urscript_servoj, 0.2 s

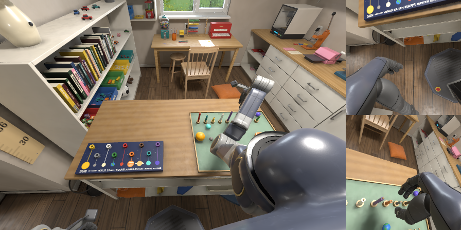R joints 41 43 21 77 -9 -81 -10, 421 -645 204, 0 1 -100, 61 -79 -1, 27, tips 15 26 124, 23 68 126, 6 67 125, -10 40 66, -21 39 60. L joints 10 -25 0 140 0 -110 0, 187 213 136, -52 -9 -85, -84 -14 53, 96, tips 15 12 123, 21 -106 124, 4 -106 125, -13 -107 122, -28 -104 102. Torso joints 650. Base. Head -26 48. Camera 103 -37 729, 60 -30 -74, -45 -90 0
servoj([0.7154, 0.7547, 0.3582, 1.3403, -0.1562, -1.4164, -0.1730]) # right
rq_move(183) # right
set_thumb([0.015, 0.026, 0.124]) # right
set_index([0.023, 0.068, 0.126]) # right
set_middle([0.006, 0.067, 0.125]) # right
set_ring([-0.010, 0.040, 0.066]) # right
set_little([-0.021, 0.039, 0.060]) # right
servoj([0.1770, -0.4398, 0.0053, 2.4454, 0.0063, -1.9164, -0.0068]) # left
rq_move(0) # left
set_thumb([0.015, 0.012, 0.123]) # left
set_index([0.021, -0.106, 0.124]) # left
set_middle([0.004, -0.106, 0.125]) # left
set_ring([-0.013, -0.107, 0.122]) # left
set_little([-0.028, -0.104, 0.102]) # left
set_torso([0.650])
set_base([0.000, 0.000, 0.0000])
set_head([-0.4615, 0.8374])

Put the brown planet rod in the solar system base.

servoj([0.7931, 0.8353, 0.3719, 1.1800, -0.2021, -1.3247, -0.1457]) # right
rq_move(182) # right
set_thumb([0.015, 0.025, 0.125]) # right
set_middle([0.006, 0.068, 0.125]) # right
servoj([0.1765, -0.4396, 0.0047, 2.4453, 0.0054, -1.9166, -0.0063]) # left
set_head([-0.4600, 0.8365])
